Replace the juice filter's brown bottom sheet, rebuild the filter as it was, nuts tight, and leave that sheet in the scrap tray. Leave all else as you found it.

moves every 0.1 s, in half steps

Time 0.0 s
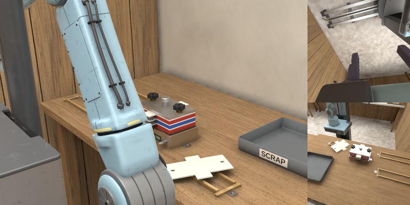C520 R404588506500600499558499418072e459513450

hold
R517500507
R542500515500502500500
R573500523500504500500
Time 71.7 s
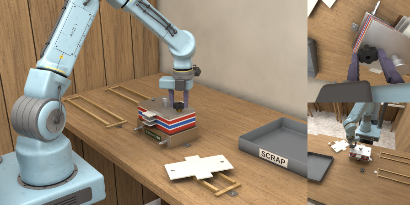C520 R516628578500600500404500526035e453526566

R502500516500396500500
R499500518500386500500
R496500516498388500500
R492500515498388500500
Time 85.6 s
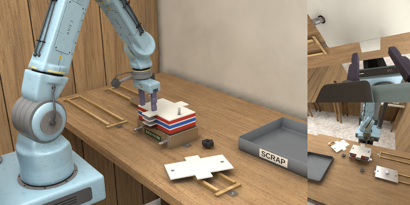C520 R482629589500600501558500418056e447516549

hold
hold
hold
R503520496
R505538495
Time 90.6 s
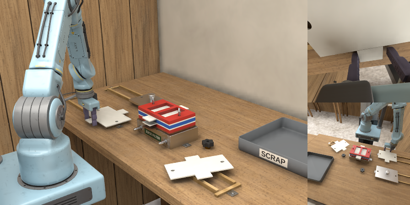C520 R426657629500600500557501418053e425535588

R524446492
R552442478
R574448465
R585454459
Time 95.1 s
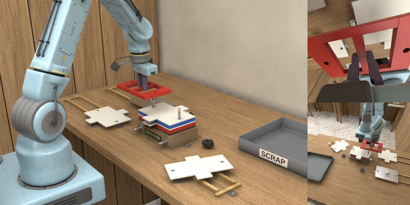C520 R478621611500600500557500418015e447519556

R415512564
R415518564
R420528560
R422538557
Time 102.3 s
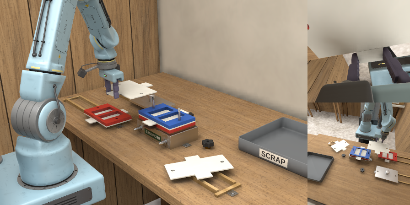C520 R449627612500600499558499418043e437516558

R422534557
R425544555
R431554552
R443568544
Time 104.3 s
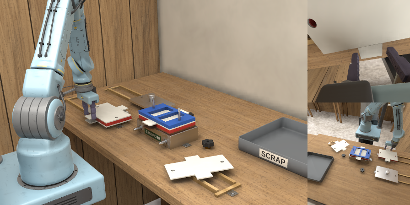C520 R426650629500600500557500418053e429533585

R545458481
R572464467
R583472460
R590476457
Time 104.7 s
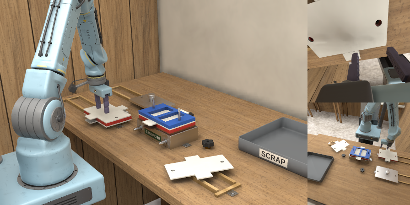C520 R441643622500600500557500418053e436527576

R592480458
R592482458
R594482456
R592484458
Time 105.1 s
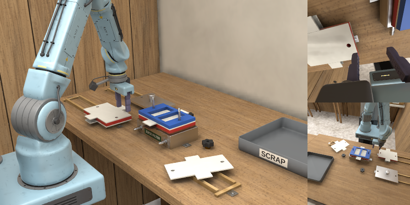C520 R462639613500600500557500418053e446524566

R592484458
R592486458
R592486458
R592488458e544502462
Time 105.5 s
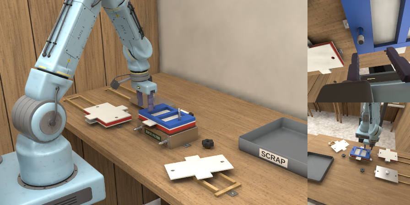C520 R482636604500600500557500418053e455523558

R592490456e544506462
R581492462500498500500e537506471
R563496471e529506480
R541500482500500498500e518506489
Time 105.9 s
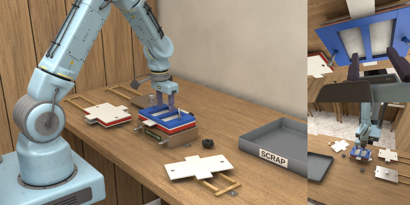C520 R498634597500600500558500419053e464524552

hold
R502500498
hold
hold
R500518498500500500477
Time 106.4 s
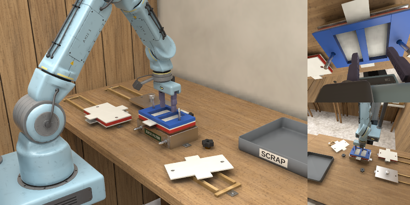C520 R499635596500600500558500418053e465525551

R503536496
R503538496
R500528498
R500514498
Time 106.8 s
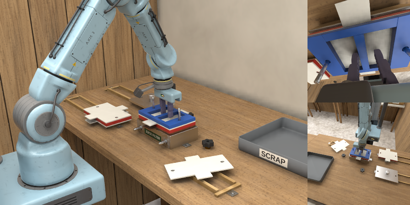C520 R499642596500600500558500418030e468528554

hold
hold
hold
R500500500500500500470
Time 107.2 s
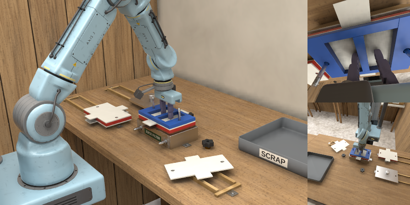C520 R499642595500600500558500418030e468528554

hold
hold
hold
hold
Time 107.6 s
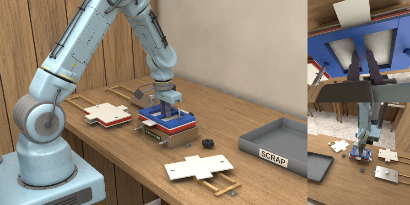C520 R499642595500600500558500418015e468528554

hold
R500496500
R500470500
R502440500
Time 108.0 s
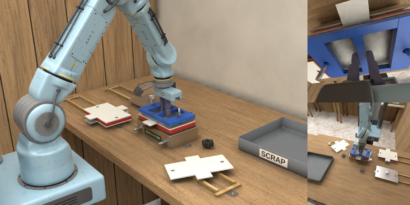C520 R499638595500600500558500418015e467527553

R500420500
R495416503
R468442523
R438474545
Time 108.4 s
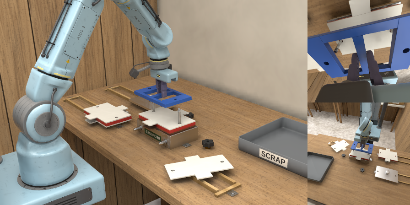C520 R497624597500600500558500418015e459520548

R422490561
R418496560
R418502560
R420506560
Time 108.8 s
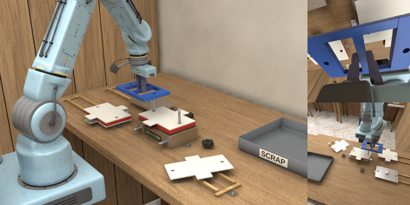C520 R479623610500600500558500418015e451519554

R420510560
R420516560
R420522558
R422528557
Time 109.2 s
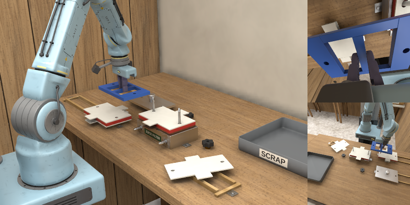C520 R460627624500600500558500418015e446522564

R425538555
R429550552
R443562544
R454574535
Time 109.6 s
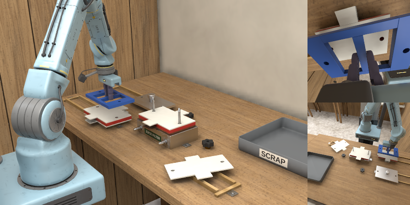C520 R446639635500600500558499418015e441529576

R470570522
R486558510e507532535
R498540502
R500524500
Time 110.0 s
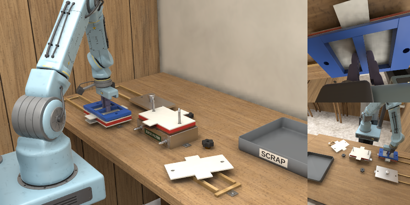C520 R443651637500600500558500418015e442536585

hold
R500502498
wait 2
R500502500500500500529
hold
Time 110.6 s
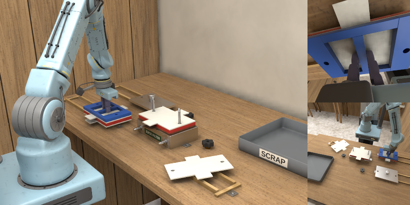C520 R443651637500600500558500418018e442537586

hold
hold
hold
hold
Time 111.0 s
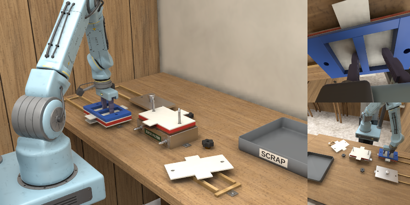C520 R443651637500600500558500418044e442537586

R500490500
R497472504
R510464487
R535470457
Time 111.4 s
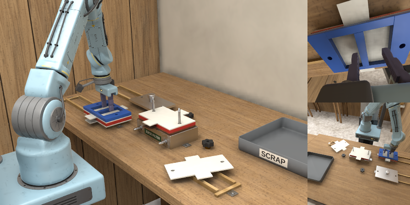C520 R443647636500600500558500418044e441534583

R557476432
R565480421
R565482417
R565482417
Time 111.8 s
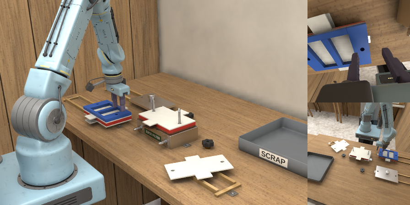C520 R456642620500600500558500418044e448527570

R568482415
R567486419
R567488419
R568488415
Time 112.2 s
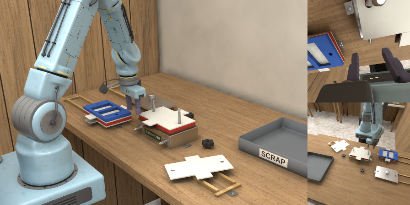C520 R472639602500600500558500418044e454522557

R558490426
R547496443
R532498462
R513500484
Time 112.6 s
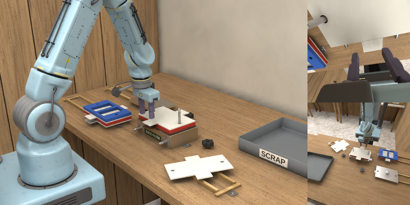C520 R482637589500600500558500418044e458520549

hold
hold
R500508500498500500512
R500518500
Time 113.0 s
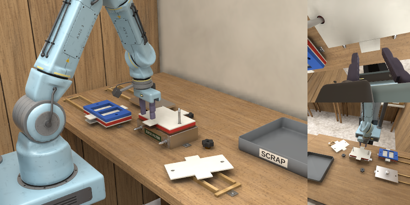C520 R482638588500600500558500418044e458520549

R502524498
R503526496
R501528496
R500526498
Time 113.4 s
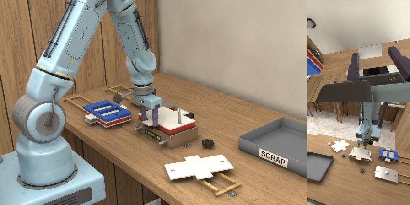C520 R483644588500600499558499418056e461523552

R500516498
hold
hold
hold
hold
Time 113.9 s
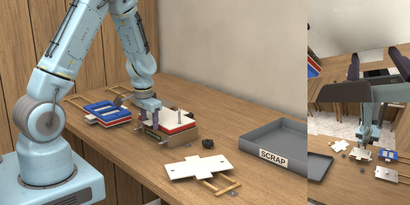C520 R483646588500600499558499418056e462524553

R500500500500500500460
R500500500500500500460
R500500500500500500460
R500500500500500500460
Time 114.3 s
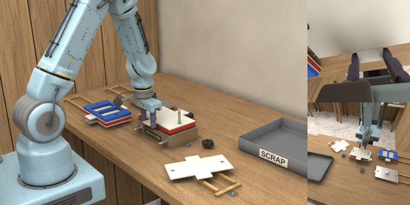C520 R483646588500600499558499418043e462524553

R500500500500500500490
R500500500500500500490
R502494500500500500490
R502466500
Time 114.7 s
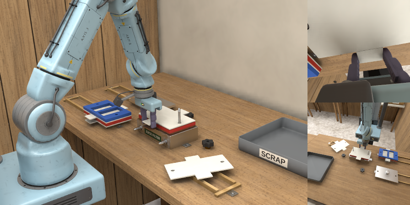C520 R483645588500600499558499418043e462524553

R500436500
R498416500
R495412505
R465432527
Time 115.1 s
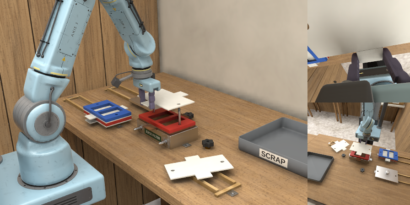C520 R482629588500600499558499418043e453516544

R434464550e465488503
R417490564
R411500565
R406510568
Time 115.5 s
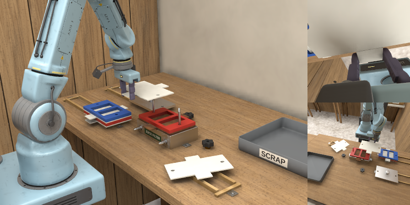C520 R463624602501600499558499418043e446514548

R408516569
R411520567
R411526567
R413534563
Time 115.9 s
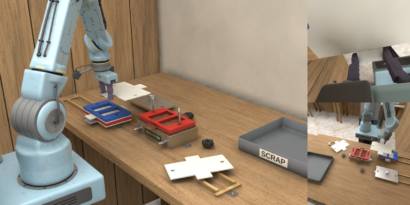C520 R444630616501600499558499418043e441518560

R418542562
R424554557
R432568550
R454570533
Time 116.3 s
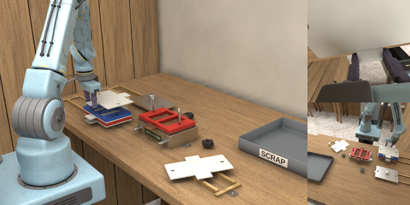C520 R428642628500600499558499419043e435526576

R477562517
R491544505
R498526502
R500510500500502500500
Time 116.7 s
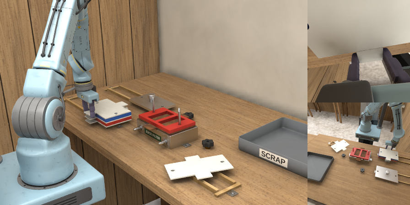C520 R426651629500600499558499418043e433532584

hold
hold
R500502498500500500510
hold
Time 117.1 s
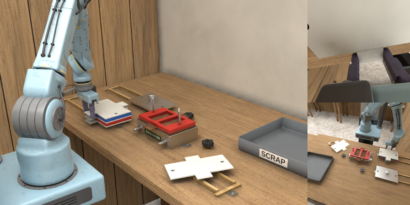C520 R426651629501600499557499418047e433533584

hold
hold
R500488502
R497468506
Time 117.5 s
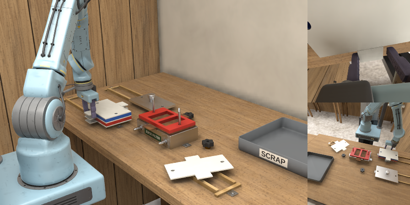C520 R426650629500600499557499418053e433532583

R515462496
R548470479
R578482464
R587488459
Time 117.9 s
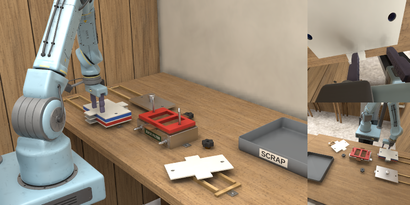C520 R435644625500600499557499418053e438528577

R592488458
R592488458
R590490457e553492458
R590492457e551496457
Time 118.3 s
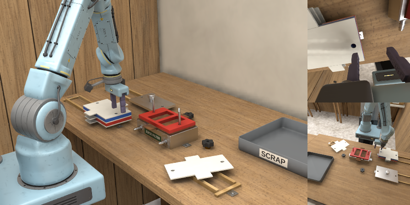C520 R455641616500600499557499418053e449525568

R592492458
R589492459
R592492458
R592492456500500500500
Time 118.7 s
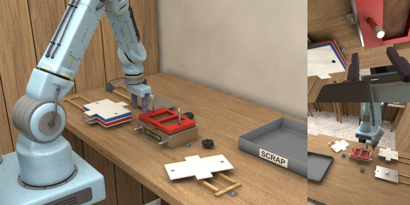C520 R477639606500600499557499418053e458525559

R592492458
R591494459
R583498462
R565500470
